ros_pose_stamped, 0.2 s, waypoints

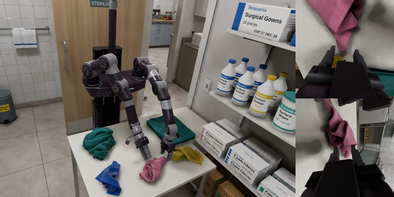R 552 -4 870, 78 6 -62, 62 5 78, 40. L 571 133 839, -1 0 -100, -100 1 1, 60. Base. Camera 1309 -578 1815, -72 50 -48, 52 85 10
right_pose: {position: {x: 0.5525, y: -0.0038, z: 0.8696}, orientation: {x: 0.610, y: 0.663, z: 0.317, w: 0.297}}
right_gripper: {position: 0.0398}
left_pose: {position: {x: 0.5707, y: 0.1330, z: 0.8392}, orientation: {x: 0.704, y: -0.711, z: -0.004, w: 0.003}}
left_gripper: {position: 0.0600}
base: {forward: 0.0000, left: 0.0000, turn_left: 0.000}

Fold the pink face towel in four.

right_pose: {position: {x: 0.5636, y: -0.0047, z: 0.8696}, orientation: {x: 0.620, y: 0.665, z: 0.304, w: 0.284}}
left_pose: {position: {x: 0.5707, y: 0.1330, z: 0.8332}, orientation: {x: 0.708, y: -0.706, z: -0.001, w: 0.001}}
base: {forward: -0.0004, left: -0.0001, turn_left: 0.000}
